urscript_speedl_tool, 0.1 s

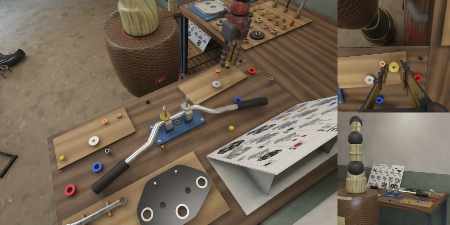R 218 512 617, 0 100 1, 88 -1 48, 32. Camera 1422, -6 82 57, 100 7 0

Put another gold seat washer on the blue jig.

speedl(in_tool([-0.088, -0.187, -0.093, 0.02, 0.01, 0.00]), a=5)
rq_move(255)
